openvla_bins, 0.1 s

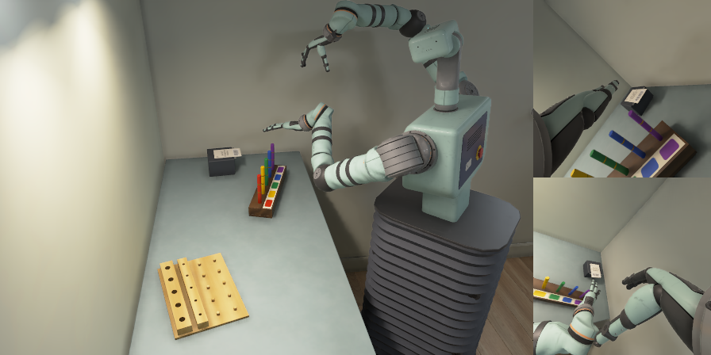R 166 -380 1493, 1 86 51, -78 -31 54, 81, tips 13 -10 103, 18 89 104, 3 90 105. L 71 -144 1724, -27 75 61, 92 39 -8, 25, tips 47 -87 62, 22 -120 81, 4 -129 86. Base. Camera 934, -2 -86 -51

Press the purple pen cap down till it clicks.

128 128 128 128 128 128 255 128 128 128 128 128 128 128 128 128 144 128 118 128 128 128 80 128 128 128 128 128 128 128 128 128 128 128 128
